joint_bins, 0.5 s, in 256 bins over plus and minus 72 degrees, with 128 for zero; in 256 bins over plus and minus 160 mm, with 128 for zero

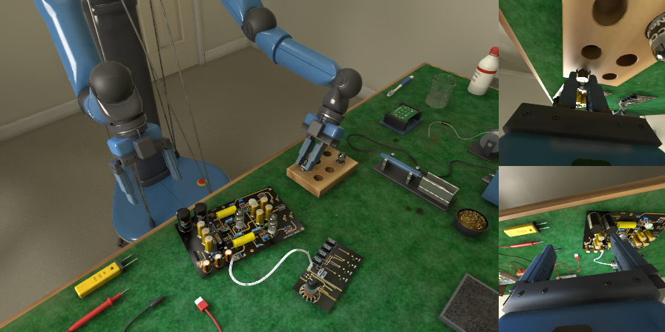R joints 9 25 107 3 -111 -8, 602 -288 138, 36 0 -93, 0 100 -1, 94. L joints -1 52 36 35 -86 -90, 707 81 47, 2 -57 -82, 100 3 0, 20. Torso joints 615. Camera 1131 -496 678, -55 49 -67, 67 74 0

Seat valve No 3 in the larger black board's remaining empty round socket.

128 128 128 128 128 128 255 127 125 150 128 113 140 27 128
